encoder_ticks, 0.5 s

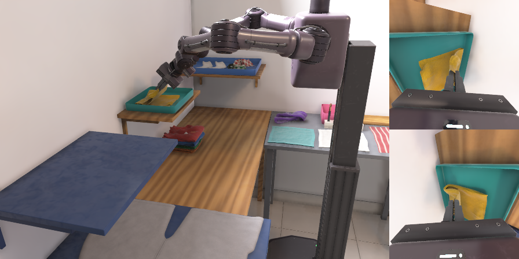R joints 101 28 -109 83 -41 -18 48, 711 -67 1222, 69 20 -70, -71 1 -70, 2. L joints 101 29 -109 83 -40 -17 47, 713 75 1219, 68 -21 -70, 71 0 70, 2. Torso joints 940. Base. Camera 113 1418 1624, 28 -88 -39, -95 -30 -3
3199,2366,806,2998,1580,1845,2599,2,3194,2378,804,2996,1592,1855,2581,2,940,0,0,2048

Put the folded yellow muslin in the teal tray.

3179,2379,784,3041,1603,1814,2615,0,3169,2395,793,3036,1608,1824,2588,0,941,0,0,2048
